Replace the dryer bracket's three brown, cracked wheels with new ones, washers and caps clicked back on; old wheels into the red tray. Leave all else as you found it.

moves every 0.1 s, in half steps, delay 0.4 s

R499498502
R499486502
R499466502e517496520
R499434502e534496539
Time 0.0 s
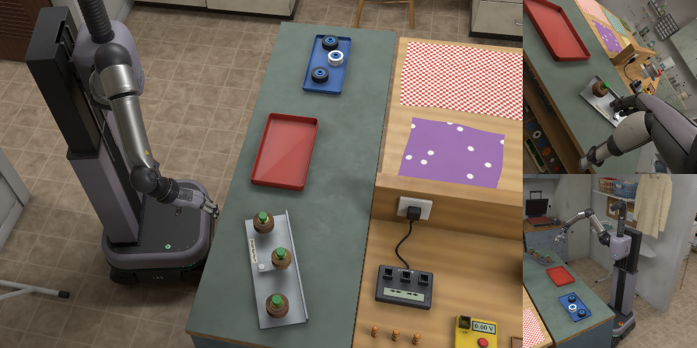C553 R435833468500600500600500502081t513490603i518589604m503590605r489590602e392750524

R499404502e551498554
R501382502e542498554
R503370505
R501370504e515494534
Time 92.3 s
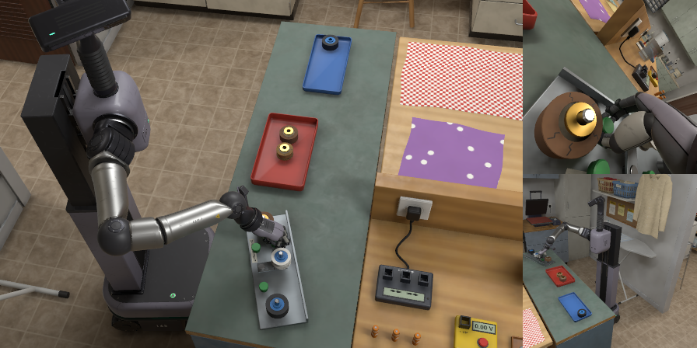C553 R484864462500600500598500480021t512522604i519555605m505556605r491536547e395804434

Rr500500503
hold
hold
Rm501500500r500500501
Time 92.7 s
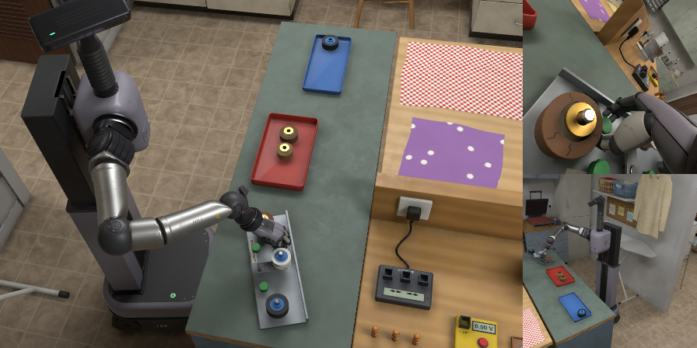C553 R484864462500600500598500480030t513519604i520560605m505561605r491534553e395804434

hold
R501500502
hold
hold
R499500502
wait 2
R499480502
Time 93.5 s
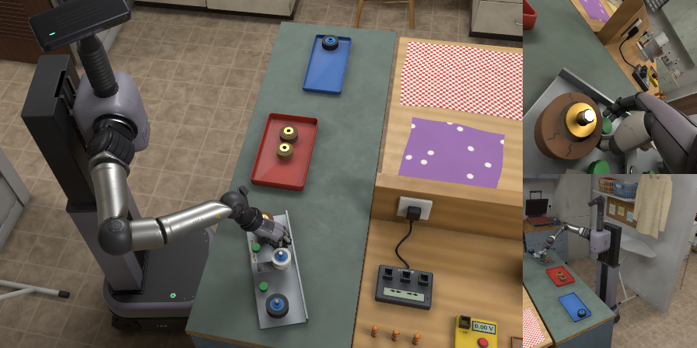C553 R484864462500600500598500480030t513518604i520561605m506561605r491534555e395804434

R499458502
R499424502
R499400502
R499382502
R498380506
R487404523500502500500
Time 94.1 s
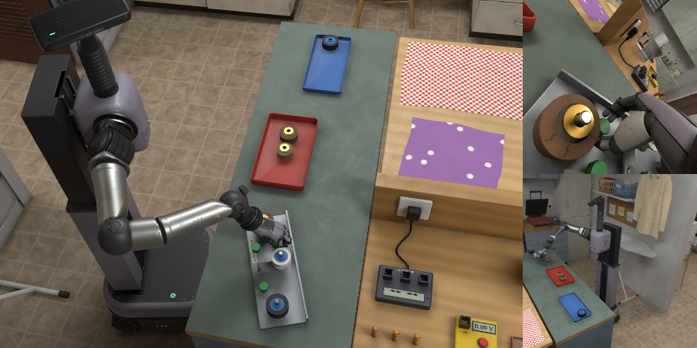C553 R484863462500600500598500480030t513518604i520561605m506561605r491534555e395804434

R475438543500506500500t500495500i500505500m500504500
R464486560500510500500t500487500i500513500m500513500
R462524564498510501500t500481500i500518500m500518500
R468540553499508502500i500514500e506510500
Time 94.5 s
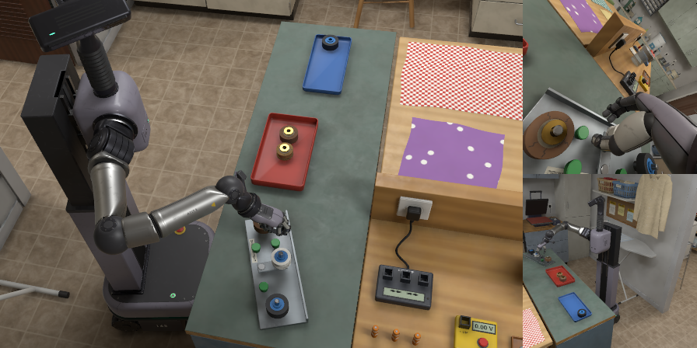C553 R484844462500600500598500480030t513518604i520561605m506561605r491534555e393802434

R479540537500506500500
R487526521
hold
hold
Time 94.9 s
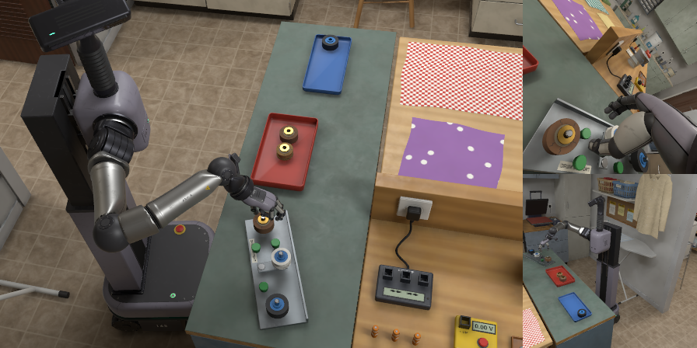C553 R480838469500600500597500476046t513511604i520569605m506569606r491534555e393800434

hold
hold
R499518504
R498538506
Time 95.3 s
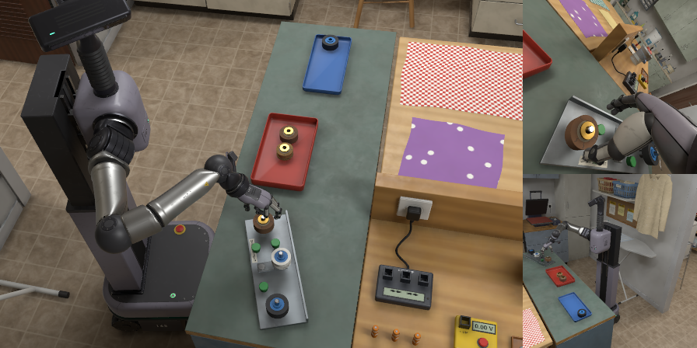C553 R477844474500600500596500473068t513499604i520580605m506579605r491534555e394802434

R498558508
R498564506
R499554504
R499538502
R499520502
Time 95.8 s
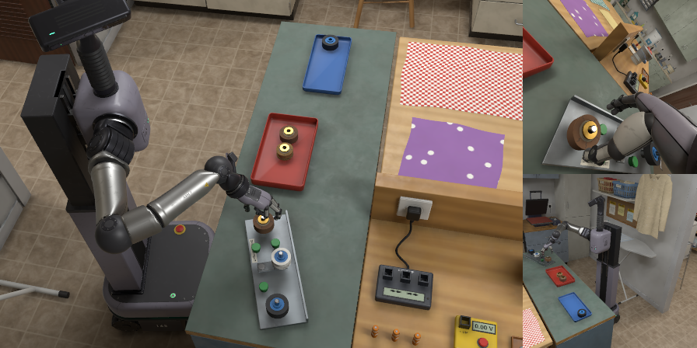C553 R477846475500600500596500473069t513498604i520580605m506580605r491534555e394802434

hold
hold
Rt500506500i500496500m500496500
Rt500507500i500495500m500495500
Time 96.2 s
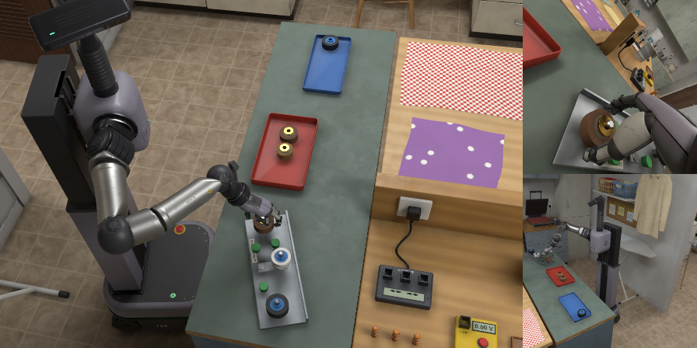C553 R477856475500600500596500473069t513498604i520580605m506580605r491534555e395803434

Ri500495500
Rt500506500i500495500m500495500
Rt500506500i500495500m500495500
Rt500506500i500495500m500495500
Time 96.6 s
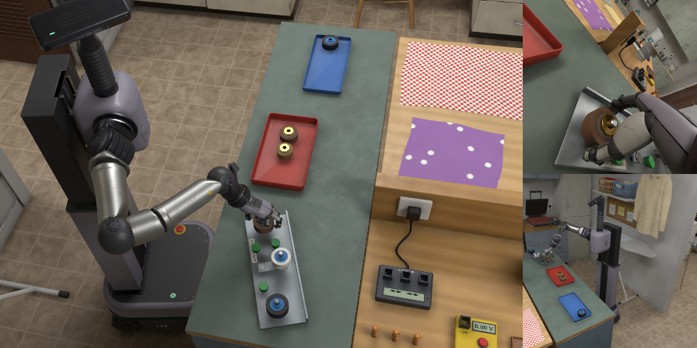C553 R477857475500600500596500473067t513499604i520579605m506579605r491534555e395803434

Rt500504500i500499500m500499499
Rt500509500i500497500m499497499r500500498
Rt501515499i500494500m499494499
Rt501516499i499493500m500493499r500500497
Ri499492500m500492499
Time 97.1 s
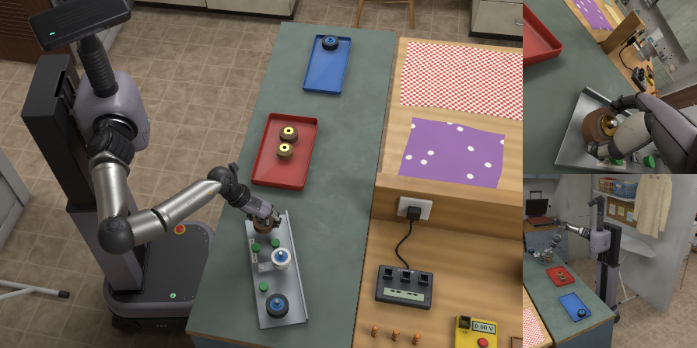C553 R477857475500600500596500473054t513507604i520572605m506573605r491534555e395803434

Rr500500498
Rr500500498
Rm500492499r500500498
hold
Rt500515498r500501498
hold
R499490502
R499472502r500501498
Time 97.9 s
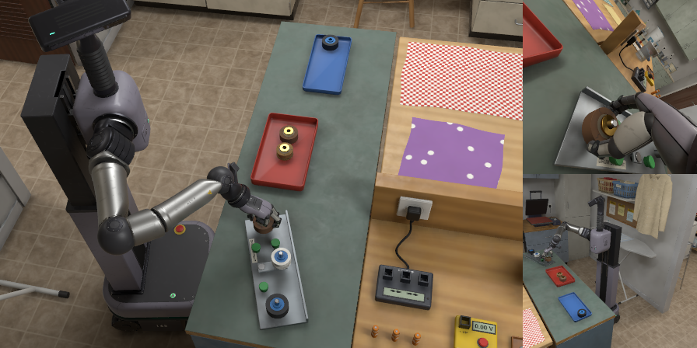C553 R477857475500600500596500473052t513508604i520572605m505573605r491534550e395803434

R499452502
R499438502
R499426502
R499412502
R503414520
R510428551499498502500
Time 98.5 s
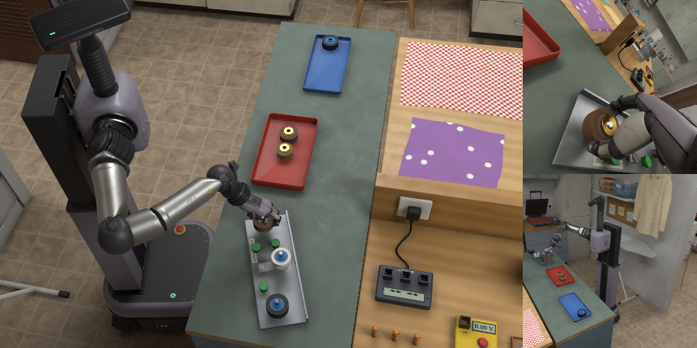C553 R477855475500600500596500473052t512508604i520572605m505573605r491535548e395803434

R517462584499496502500
R525498607499494502500
R526528618500494500500
R525542622500494500500e594462557
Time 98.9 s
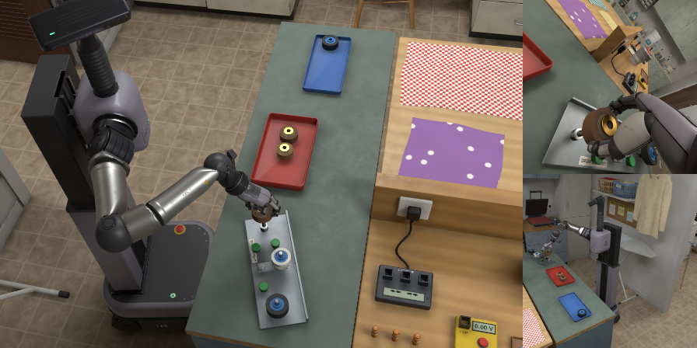C553 R477843475500600500596500473052t512508604i520572605m505573605r491536547e395800434

R525548622501492498500e595472566
R524548624e598482572
R525546620501492498500
R522544617500494500500
